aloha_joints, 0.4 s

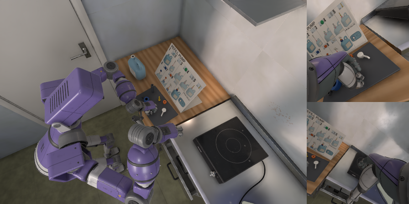R joints 114 51 -35 112 -109 115 -137, 490 -248 1157, 0 0 -100, 100 0 0, 96, tips 15 -12 123, 21 106 124, 4 106 125, -13 107 122. L joints 109 26 -96 112 39 -89 100, 511 26 835, 0 0 -100, -98 -18 0, 28, tips 15 -25 124, 24 -69 125, 7 -69 125, -10 -40 66. Torso joints 370. Base. Camera 385 -422 1870, 15 44 -88, 92 -40 -5
[1.901, 0.460, -1.680, 1.953, 0.683, -1.556, 1.744, 0.29, 0.015, -0.025, 0.124, 0.024, -0.069, 0.125, 0.007, -0.069, 0.125, -0.010, -0.040, 0.066, 1.994, 0.891, -0.608, 1.950, -1.903, 2.015, -2.383, 1.00, 0.015, -0.012, 0.123, 0.021, 0.106, 0.124, 0.004, 0.106, 0.125, -0.013, 0.107, 0.122, 0.370, 0.000, 0.000, 0.000]

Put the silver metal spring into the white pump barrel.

[1.902, 0.460, -1.680, 1.953, 0.684, -1.557, 1.744, 0.13, 0.015, -0.032, 0.124, 0.024, -0.061, 0.125, 0.007, -0.059, 0.125, -0.010, -0.040, 0.066, 1.995, 0.891, -0.608, 1.950, -1.903, 2.015, -2.383, 1.00, 0.015, -0.012, 0.123, 0.021, 0.106, 0.124, 0.004, 0.106, 0.125, -0.013, 0.107, 0.122, 0.370, 0.000, 0.000, 0.000]
